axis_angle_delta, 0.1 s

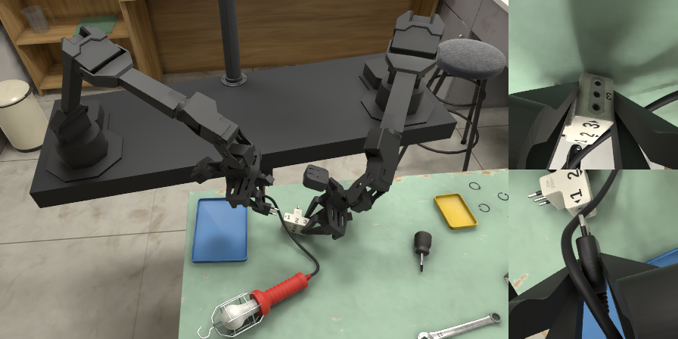R 400 -33 81, 13 26 -96, 92 -39 1, 13. L 439 63 22, -15 -65 -74, 93 -34 11, 24. Camera 933 -122 760, -68 10 -72, 19 98 -4

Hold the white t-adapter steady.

right position: -0.1 0.7 1.2; rotation: -0.22 -0.95 0.20 0.7; gripper: 0.3
left position: 0.0 0.0 0.0; rotation: 0.74 0.32 -0.59 0.1; gripper: 2.0
